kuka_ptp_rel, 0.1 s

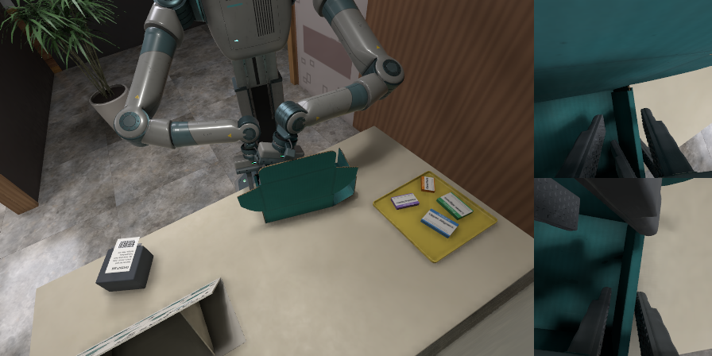R joints 59 30 -94 112 42 -85 86, 524 -118 27, 25 -7 -96, 1 -100 7, 30. L joints 59 17 -75 97 59 -73 76, 591 -84 120, 13 -39 -91, 0 -92 39, 46. Torso joints 829. Base. Camera 1138 -107 790, -67 3 -74, 20 97 -14

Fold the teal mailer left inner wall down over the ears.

L: PTP_REL {A1 0.99, A2 1.54, A3 -0.62, A4 2.23, A5 0.32, A6 -3.33, A7 0.84}
L: GRIP(60.0)
